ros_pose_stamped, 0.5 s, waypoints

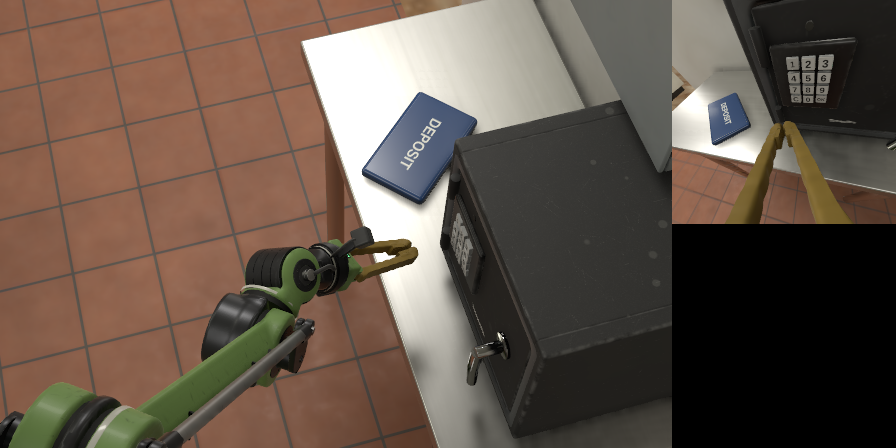R 857 -7 942, 73 -35 -58, -43 -90 1, 0. Camera 110 -323 2394, 44 25 -86, 49 -87 -1
pose: {position: {x: 0.8567, y: -0.0070, z: 0.9425}, orientation: {x: 0.869, y: -0.193, z: 0.444, w: 0.103}}
gripper: {position: 0.0000}

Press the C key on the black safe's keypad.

pose: {position: {x: 0.8614, y: -0.0113, z: 0.9425}, orientation: {x: 0.866, y: -0.193, z: 0.449, w: 0.108}}
